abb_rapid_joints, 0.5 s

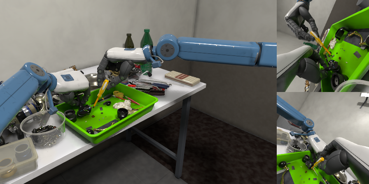R joints 57 56 -62 100 71 -25 5, 852 -220 152, 38 34 -86, 70 50 50, 0, tips 21 52 176, 33 80 178, 8 65 173, -14 61 80, -31 59 72. L joints 68 6 -68 47 106 -41 -87, 960 -156 55, 47 -30 -83, 10 95 -28, 0, tips 22 -51 176, 32 -77 178, 9 -64 89, -15 -61 80, -31 -59 72. Torso joints 290. Camera 205 203 492, 66 -61 -44, -68 -73 0
T_ROB_R: MoveAbsJ [56.8,55.8,-61.7,99.6,70.6,-25.3,4.5], vmax, fine, tool0;
T_ROB_R: g_MoveTo 0.0;
T_ROB_R: Set_thumb [20.9,52.4,176.4];
T_ROB_R: Set_index [32.9,80.2,178.3];
T_ROB_R: Set_middle [8.3,64.8,172.9];
T_ROB_R: Set_ring [-14.2,60.8,79.7];
T_ROB_R: Set_little [-31.1,59.3,72.3];
T_ROB_L: MoveAbsJ [67.7,6.4,-68.3,47.3,105.5,-40.7,-87.2], vmax, fine, tool0;
T_ROB_L: g_MoveTo 0.0;
T_ROB_L: Set_thumb [22.4,-50.8,176.5];
T_ROB_L: Set_index [31.6,-77.1,178.4];
T_ROB_L: Set_middle [9.0,-64.1,89.1];
T_ROB_L: Set_ring [-14.8,-61.3,79.7];
T_ROB_L: Set_little [-31.2,-59.2,72.4];
Set_torso [290.1];

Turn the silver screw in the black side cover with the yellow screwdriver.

T_ROB_R: MoveAbsJ [42.0,49.2,-44.1,107.3,31.2,-42.7,49.8], vmax, fine, tool0;
T_ROB_R: Set_thumb [26.1,73.9,169.4];
T_ROB_R: Set_index [29.2,59.8,170.0];
T_ROB_R: Set_middle [8.2,63.5,172.3];
T_ROB_R: Set_ring [-14.9,60.4,79.9];
T_ROB_R: Set_little [-30.5,59.3,72.3];
T_ROB_L: MoveAbsJ [67.5,6.2,-68.5,46.9,105.3,-40.8,-87.5], vmax, fine, tool0;
T_ROB_L: Set_thumb [29.4,-76.9,166.8];
T_ROB_L: Set_index [28.5,-50.3,165.7];
T_ROB_L: Set_middle [9.1,-63.8,89.4];
T_ROB_L: Set_ring [-15.1,-61.9,79.4];
T_ROB_L: Set_little [-30.3,-58.8,73.0];
Set_torso [291.0];
